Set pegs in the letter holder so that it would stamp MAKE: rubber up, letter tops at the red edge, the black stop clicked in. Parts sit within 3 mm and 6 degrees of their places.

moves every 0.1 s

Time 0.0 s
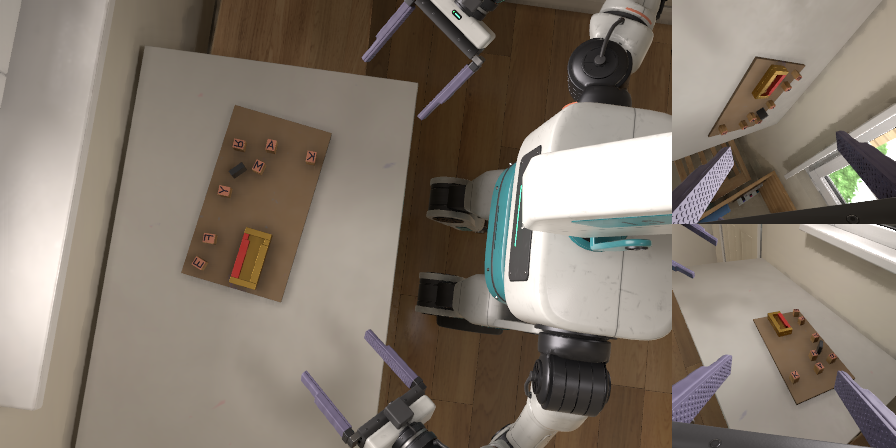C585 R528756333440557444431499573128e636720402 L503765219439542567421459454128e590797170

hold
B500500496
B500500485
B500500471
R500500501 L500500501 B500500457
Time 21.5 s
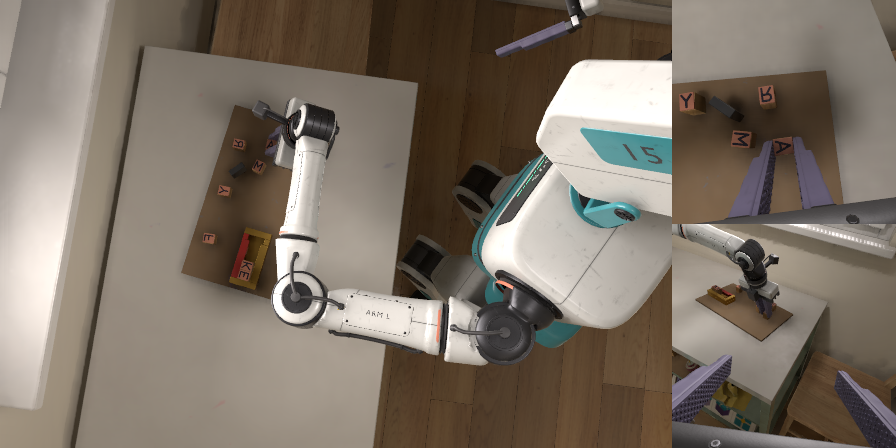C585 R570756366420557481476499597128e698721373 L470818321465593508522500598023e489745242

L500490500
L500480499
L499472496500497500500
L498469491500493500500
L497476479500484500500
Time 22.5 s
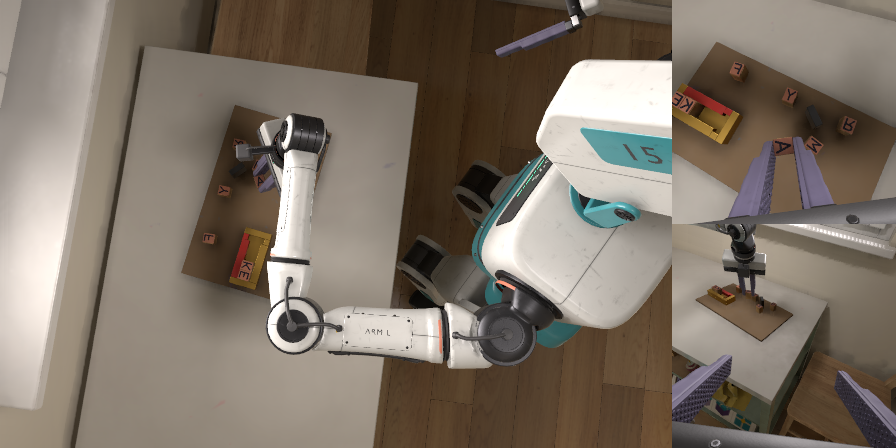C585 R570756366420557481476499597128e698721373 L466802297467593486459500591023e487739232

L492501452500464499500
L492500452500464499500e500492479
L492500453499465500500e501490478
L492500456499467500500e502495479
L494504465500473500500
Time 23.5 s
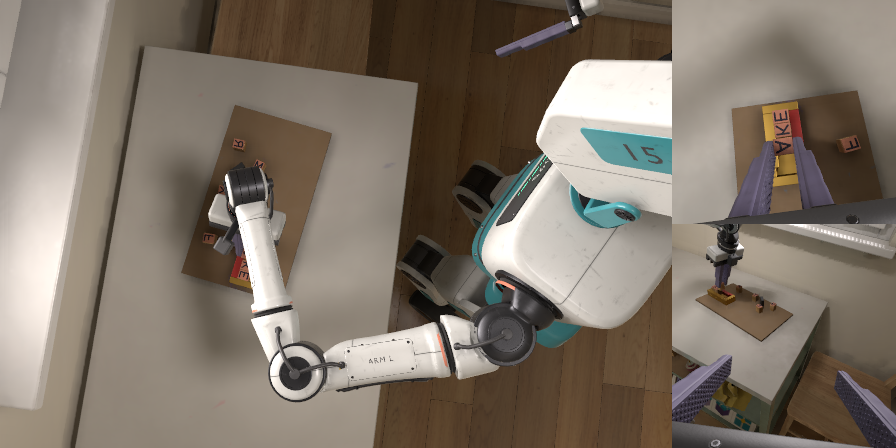C585 R570756366420557481476499597128e698721373 L460806264491593466404501528023e489738215

hold
L500504500499500501500
L501508500
L501511500
L500512500
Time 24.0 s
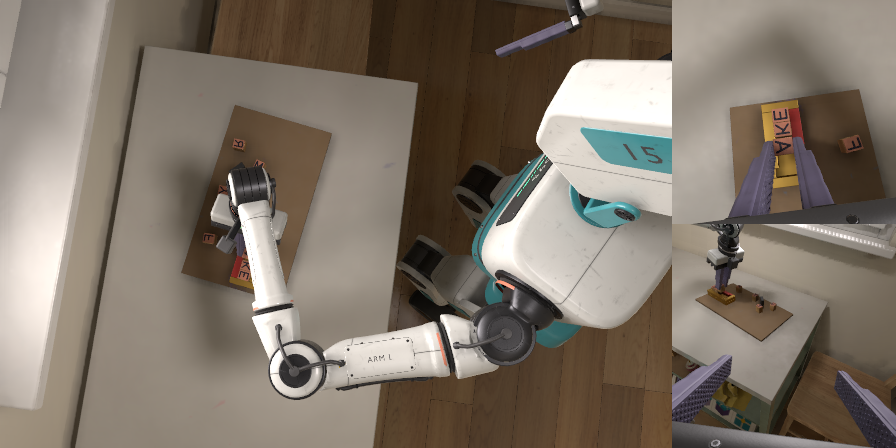C585 R570756366420557481476499597128e698721373 L460808264490593465404500528023e489740216

L500512499
L500512499
L499510499
L499507499
hold
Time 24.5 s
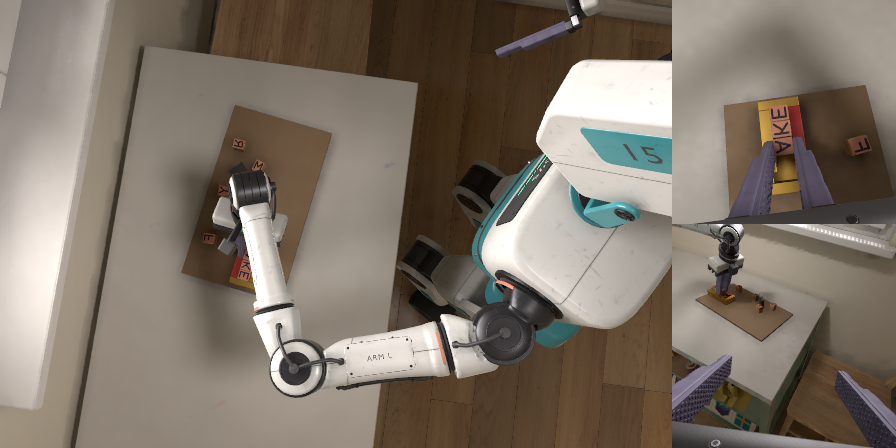C585 R570756366420557481476499597128e698721373 L460815263490593465404500528023e489742216

L500501500
hold
hold
L500501500500500500511
hold
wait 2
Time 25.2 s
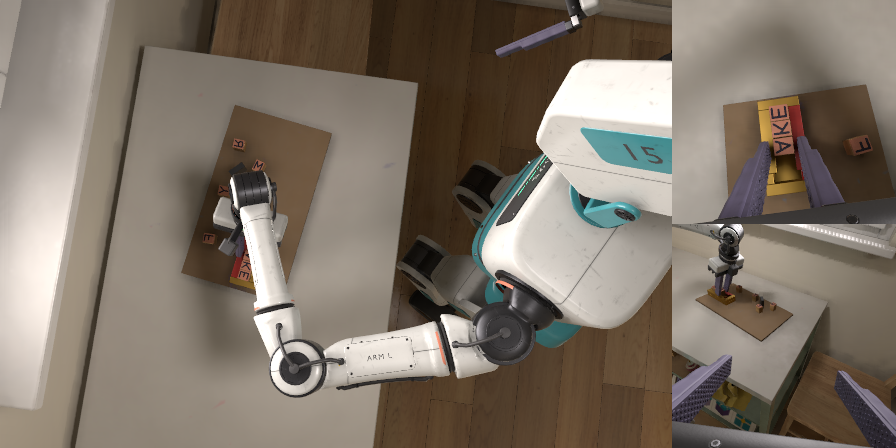C585 R570756366420557481476499597128e698721373 L460815263490593465404500528034e489742216

L500495500
L500487500
L500481502500503500510
L501479507500508500500
L501483515500516500500
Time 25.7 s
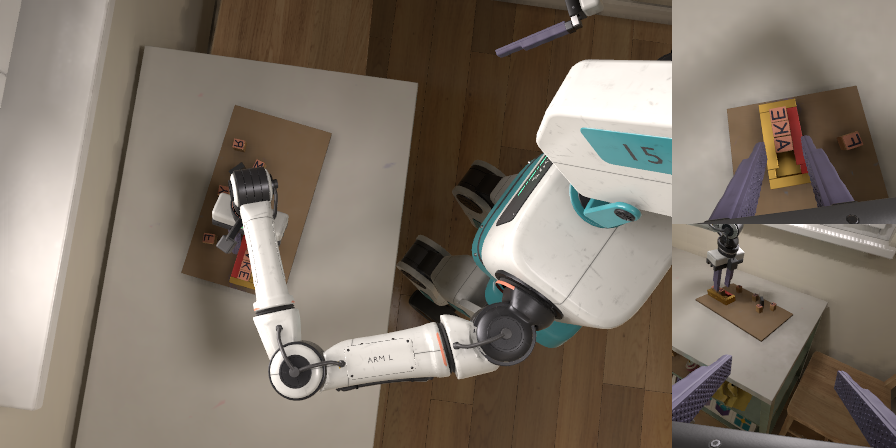C585 R570756366420557481476499597128e698721373 L460808265488593466406500533044e489739216

L502492524500525500500
L502498530500532500500
L502500533500536500500
L502501535500537500500
L503500536500537500500
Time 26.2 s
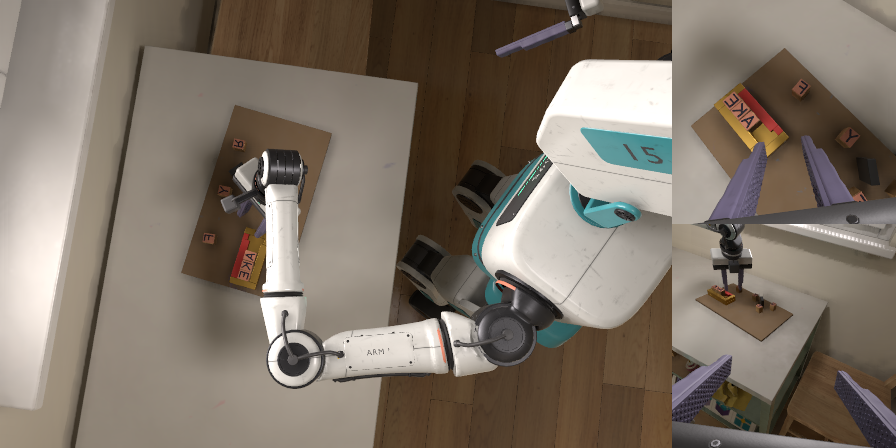C585 R570756366420557481476499597128e698721373 L461806279472593477436500577044e488738221

L503500535500538499500
L503500535500538499500
L502500535500537500500
L502500535500537500500
L502503532500535500500
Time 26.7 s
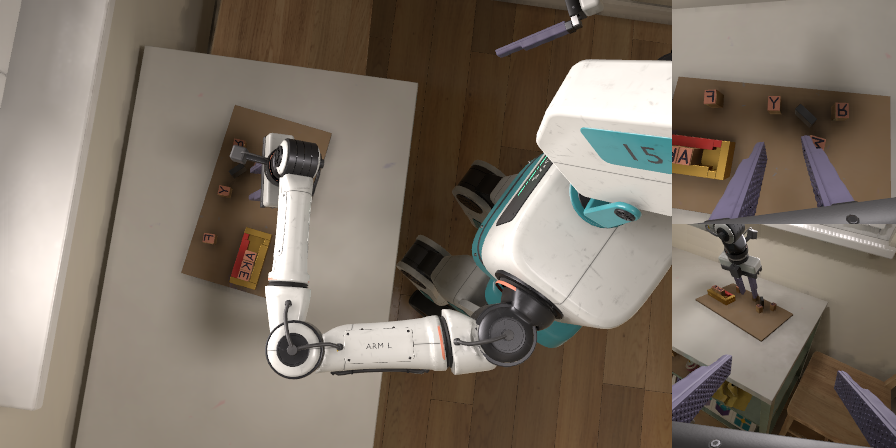C585 R570756366420557481476499597128e698721373 L463806300464593503510501600044e487737224

L502509528501530500500e500501502
L502512520501522499500e500501503
L501510511500512500500
L501506504500505500500
L500503501
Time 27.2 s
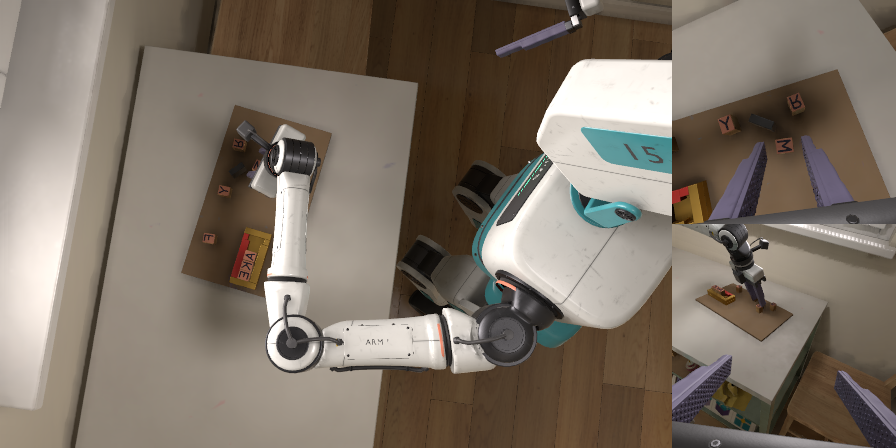C585 R570756366420557481476499597128e698720372 L464810310468593515544500590044e487738225

hold
hold
hold
L500504500
L499508500
L499512500
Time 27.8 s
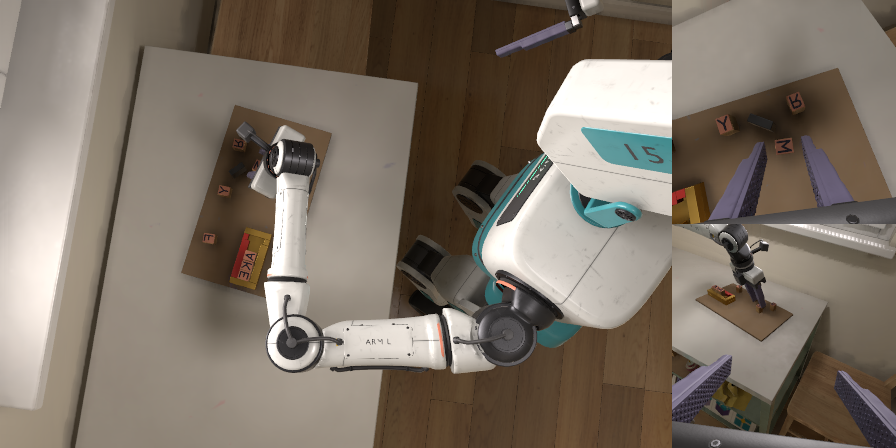C585 R570756366420557481476499597128e698720372 L463812310468594515543500590044e487739225

L500514500
L501512500
L501508500500500500460
L500504500500500500460
L500501500500500500460
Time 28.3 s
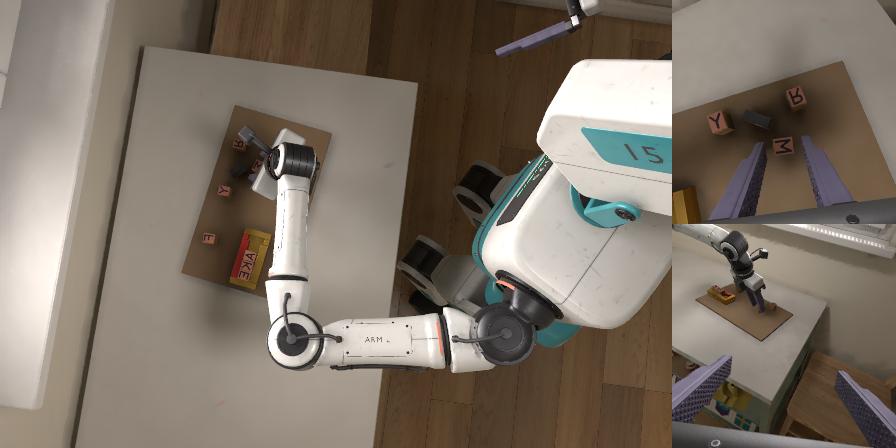C585 R570756366420557481476499597128e698720372 L463818310468594515543500590044e488741226

L500499500500500500460
hold
hold
L500498500
L500490500
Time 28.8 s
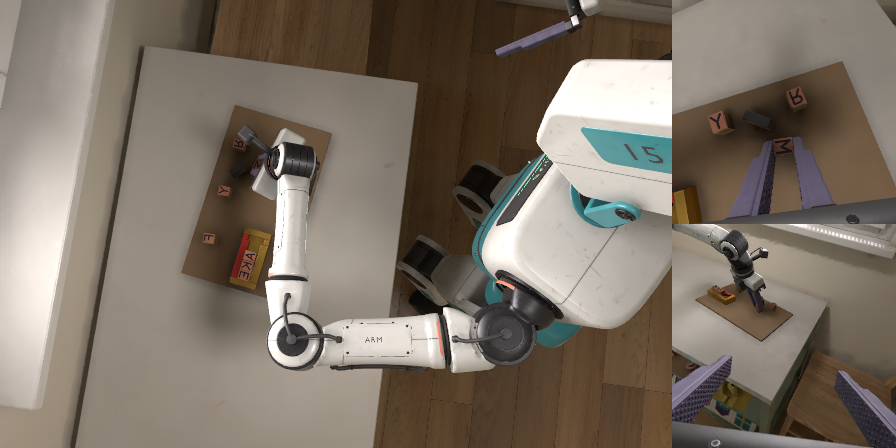C585 R570756366420557481476499597128e698720372 L463817310468594515543500590023e488741226

L500479500500499500500
L500471496500496500500
L500468492500491500500
L499477484500481500500
L499489476500471500500
